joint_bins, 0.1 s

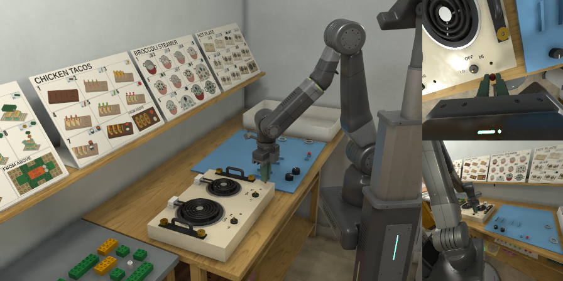R joints -94 24 111 -1 46 48, 104 354 118, 1 -1 -100, 72 -69 1, 14. Torso joints 454. Base. Camera -1192 588 830, 92 -3 -39, -4 -100 -3

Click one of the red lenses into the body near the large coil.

117 133 118 128 134 132 0 128 128 128 128
